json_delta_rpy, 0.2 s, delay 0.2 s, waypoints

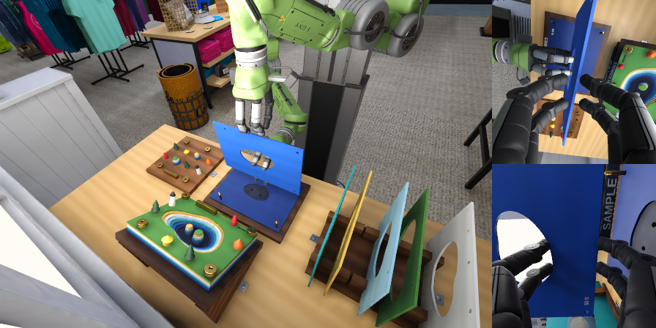R 496 -13 125, 100 1 -9, -9 0 -100, 55, tips 18 -36 146, 18 35 146, -18 36 146, -18 -36 146. L 513 -5 307, 0 0 -100, 99 17 0, 13, tips 18 14 146, 18 -15 146, -18 -15 146, -18 15 147. Base. Camera 873 235 622, -55 -44 -71, -54 83 -10

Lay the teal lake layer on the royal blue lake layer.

{"right": {"position": {"x": -18.0, "y": -6.2, "z": -8.2}, "rotation": {"roll": -0.4, "pitch": 29.9, "yaw": -0.6}, "grip": 0.32, "thumb": {"thumb_x": 0.5, "thumb_y": 22.3, "thumb_z": -5.7}, "index": {"index_x": 0.0, "index_y": -32.0, "index_z": -9.8}, "middle": {"middle_x": 0.0, "middle_y": -32.9, "middle_z": -10.0}, "ring": {"ring_x": 0.0, "ring_y": 33.0, "ring_z": -9.8}}, "left": {"position": {"x": 28.3, "y": 105.8, "z": -25.7}, "rotation": {"roll": 0.2, "pitch": 0.0, "yaw": 37.0}, "thumb": {"thumb_x": 0.0, "thumb_y": 0.1, "thumb_z": 0.0}, "index": {"index_x": 0.0, "index_y": -1.1, "index_z": 0.3}, "middle": {"middle_x": 0.0, "middle_y": -0.4, "middle_z": 0.6}, "ring": {"ring_x": 0.0, "ring_y": 0.1, "ring_z": 0.0}}, "base": {"forward": -0.1, "left": -0.4, "turn_left": 0.0}}
